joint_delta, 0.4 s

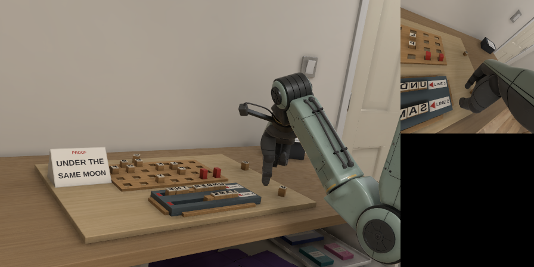R joints 0 -2 135 -26 -105 35, 474 -76 78, -1 2 -100, 66 -75 -2, 16, tips 19 31 148, 21 81 150, 8 52 89, -13 49 80. Torso joints 661. Camera -211 729 398, 75 -62 -22, -61 -78 12

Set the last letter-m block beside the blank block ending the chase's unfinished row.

R568513460452501561499t500500500i500500500m500500500r500500500
